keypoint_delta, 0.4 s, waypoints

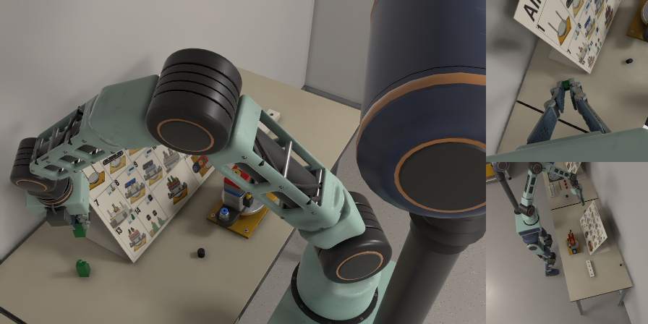R -318 852 655, -5 94 35, 99 1 11, 12. Base. Camera 1054, 1 72 69, 100 -1 0

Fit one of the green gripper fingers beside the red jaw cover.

R648466545479500478463499498 B500500500
